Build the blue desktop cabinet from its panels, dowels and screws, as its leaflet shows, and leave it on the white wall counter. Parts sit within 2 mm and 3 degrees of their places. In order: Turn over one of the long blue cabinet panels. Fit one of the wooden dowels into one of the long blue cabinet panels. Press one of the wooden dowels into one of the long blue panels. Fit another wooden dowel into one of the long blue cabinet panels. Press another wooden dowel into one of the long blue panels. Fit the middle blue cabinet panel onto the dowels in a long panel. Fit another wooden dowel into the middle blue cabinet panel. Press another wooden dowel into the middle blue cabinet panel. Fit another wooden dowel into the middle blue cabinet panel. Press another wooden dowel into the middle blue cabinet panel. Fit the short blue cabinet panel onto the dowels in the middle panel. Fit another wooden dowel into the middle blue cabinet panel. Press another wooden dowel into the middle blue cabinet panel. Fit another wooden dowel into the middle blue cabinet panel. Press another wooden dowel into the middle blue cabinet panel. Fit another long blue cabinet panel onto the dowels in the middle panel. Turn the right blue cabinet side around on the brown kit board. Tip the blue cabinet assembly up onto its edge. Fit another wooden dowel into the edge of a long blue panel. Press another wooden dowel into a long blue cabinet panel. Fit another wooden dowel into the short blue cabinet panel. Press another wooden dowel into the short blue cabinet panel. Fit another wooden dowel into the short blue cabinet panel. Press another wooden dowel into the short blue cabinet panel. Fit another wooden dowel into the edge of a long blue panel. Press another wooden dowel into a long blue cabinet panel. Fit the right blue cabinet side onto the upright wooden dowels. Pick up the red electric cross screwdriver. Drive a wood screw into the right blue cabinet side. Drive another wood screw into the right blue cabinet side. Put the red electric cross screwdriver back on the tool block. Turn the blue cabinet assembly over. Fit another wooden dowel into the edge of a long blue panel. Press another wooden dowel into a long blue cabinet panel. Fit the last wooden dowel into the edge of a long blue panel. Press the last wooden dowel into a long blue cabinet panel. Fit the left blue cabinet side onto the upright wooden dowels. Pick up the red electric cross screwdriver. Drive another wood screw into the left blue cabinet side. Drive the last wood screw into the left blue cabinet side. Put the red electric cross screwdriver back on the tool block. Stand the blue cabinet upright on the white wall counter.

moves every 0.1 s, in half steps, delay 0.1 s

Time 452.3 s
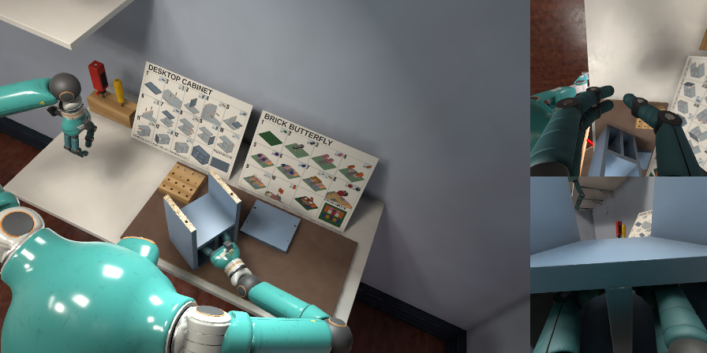C554 R492793410438500578578500562009t500486643i512512646m488512645e576755320 L402755448500600500540500592012t500515645i512486646m488486646e335706416

hold
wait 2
R501502498t500524487i500481491m500482491
R503500499t500509497i500493498m500494498
Rt500499500i500501500m500501500
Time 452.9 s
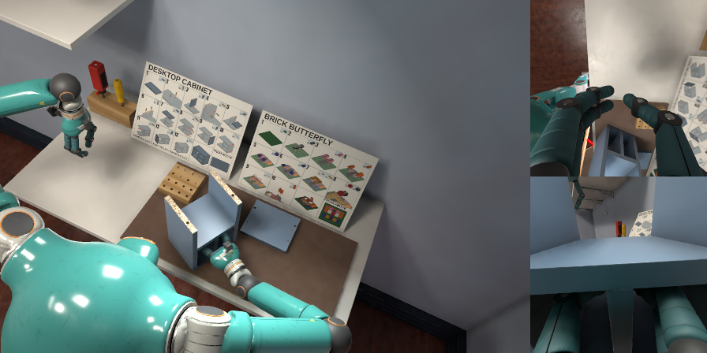C554 R492794410438499578578500562010t500486643i512513646m488513645e576756321 L402755448500600500540500592012t500515645i512486646m488486646e335706416

R503500499t500498500i500502500m500502500
R507500492t500497500i500503500m500503500
R510500486t500497500i500504500m500503500
R508502488t500493500i500507500m500507500
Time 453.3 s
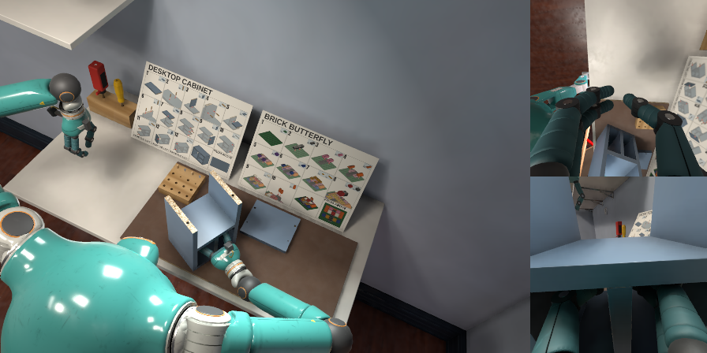C554 R493793409438500578578500562017t500482644i512516646m488516646e577755320 L402755448500600500540500592012t500515645i512486646m488486646e335706416

Rt500495501
Ri500505500m500505501
Rt500499501
R503500497t500499501 L504500501
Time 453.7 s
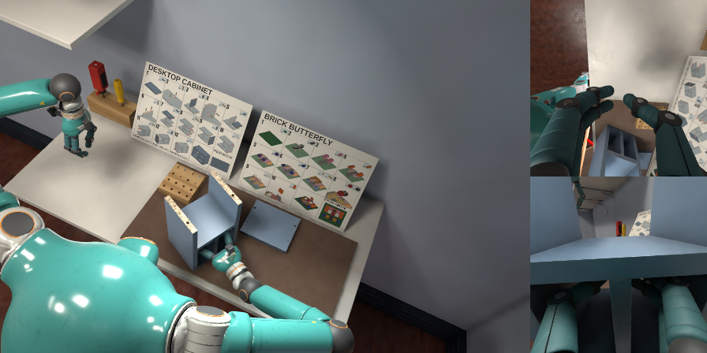C554 R493794408438500578578500562028t500477645i512522646m488522646e577754319 L402755448500600500540500592012t500515645i512486646m488486646e335706416

R519498479500492500500m500501500 L520512510
R538498457500482500500 L542526521
R558494442501470496500 L563538532
R568488431503458490500 L576546538
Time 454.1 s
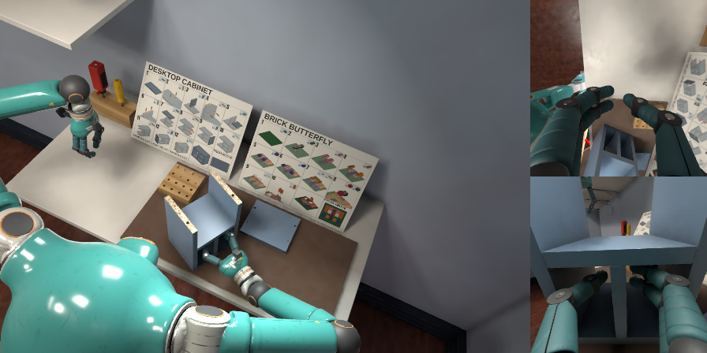C554 R499793401431500573573499569030t500476646i512523646m488523647e579748317 L408759451500600500540500592012t500515645i512486646m488486646e338708420

R570478444512460468500 L583550543e571528555
R568468469524472443500 L587554544
R564460489535478429500 L589554544
R561460498537478428500 L589556544501500498500
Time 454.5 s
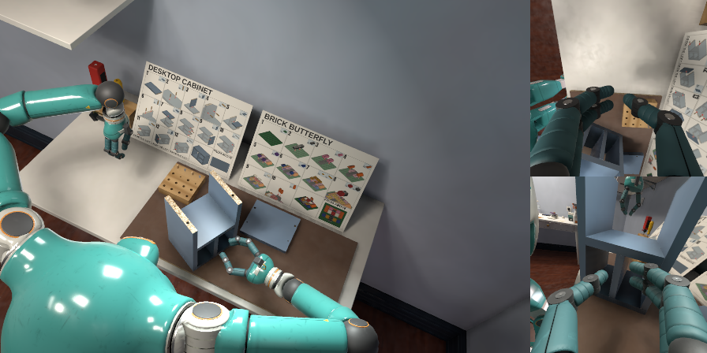C554 R513788391418516555549471582030t500476646i512523646m488523647e581727312 L426770461499600500540501592013t500515645i512486646m488486646e354715432

R560466510535468433500 L589554544
R560474523532454439500 L589554544
R561480532528444444500 L590554547
R560484535527440446500t500498500i500502500m500502500 L588554546
